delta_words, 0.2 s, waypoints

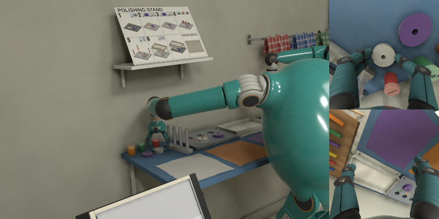R 561 377 1726, 0 100 -1, -39 -1 -92, 126, tips 0 -75 146, 12 74 147, -12 74 147. L -69 540 1565, 1 100 0, -100 1 9, 45, tips 0 31 145, 12 -31 147, -12 -31 147. Base. Camera 558, -2 21 98, 100 7 0

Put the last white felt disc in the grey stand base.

R right 0 L right 0 close 16t500491498i500507499m500507499 B500500500
